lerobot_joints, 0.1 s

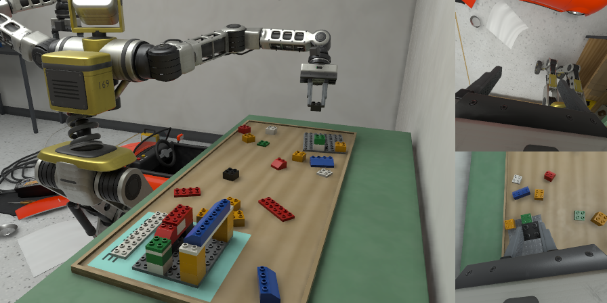R joints 100 17 92 70 44 85 84, 239 -639 968, -57 -11 -81, -19 98 1, 30. L joints 14 113 12 118 123 -101 31, 288 364 1073, 0 0 -100, 0 -100 0, 110. Torso joints 339. Base. Camera -951 -834 1272, 86 36 -37, 38 -92 0
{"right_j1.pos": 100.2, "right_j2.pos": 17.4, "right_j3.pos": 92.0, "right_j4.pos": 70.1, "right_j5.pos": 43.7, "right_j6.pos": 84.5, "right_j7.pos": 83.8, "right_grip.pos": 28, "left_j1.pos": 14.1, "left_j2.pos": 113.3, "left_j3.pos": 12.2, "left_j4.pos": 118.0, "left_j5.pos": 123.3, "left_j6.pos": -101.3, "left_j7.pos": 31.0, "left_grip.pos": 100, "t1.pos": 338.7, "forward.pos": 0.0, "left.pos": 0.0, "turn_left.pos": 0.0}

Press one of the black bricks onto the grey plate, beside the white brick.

{"right_j1.pos": 99.5, "right_j2.pos": 17.4, "right_j3.pos": 92.5, "right_j4.pos": 70.2, "right_j5.pos": 44.2, "right_j6.pos": 84.0, "right_j7.pos": 84.1, "right_grip.pos": 18, "left_j1.pos": 14.0, "left_j2.pos": 113.3, "left_j3.pos": 12.2, "left_j4.pos": 117.9, "left_j5.pos": 123.3, "left_j6.pos": -101.3, "left_j7.pos": 31.0, "left_grip.pos": 100, "t1.pos": 338.6, "forward.pos": 0.1, "left.pos": 0.0, "turn_left.pos": 0.0}
